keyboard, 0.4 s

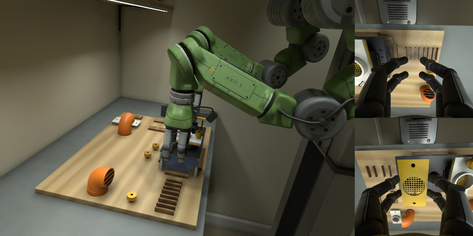R 81 312 796, 0 100 0, -19 0 -98, 53, tips 18 -34 146, 18 34 146, -18 34 146, -18 -34 146. L 29 334 548, 0 100 0, -20 0 -98, 24, tips 19 20 147, 18 -20 147, -18 -20 146, -18 20 147. Base. Camera 473, 4 39 92, 100 -10 0

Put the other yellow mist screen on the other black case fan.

R> f1 s1 x15 L> f1
